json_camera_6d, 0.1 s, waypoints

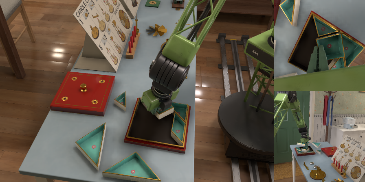R 59 74 985, -13 54 83, 85 -38 37, 2. Base. Camera 1574, -1 -72 -69
{"arm": {"position": [0.059, 0.074, 0.985], "rotation": [-0.515, -0.755, 0.405, 0.847, -0.378, 0.374], "gripper": 0.002}, "base": [0.000, 0.000, 0.000]}

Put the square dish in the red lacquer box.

{"arm": {"position": [0.060, 0.080, 0.992], "rotation": [-0.512, -0.759, 0.403, 0.847, -0.367, 0.384], "gripper": 0.000}, "base": [0.000, 0.000, 0.001]}
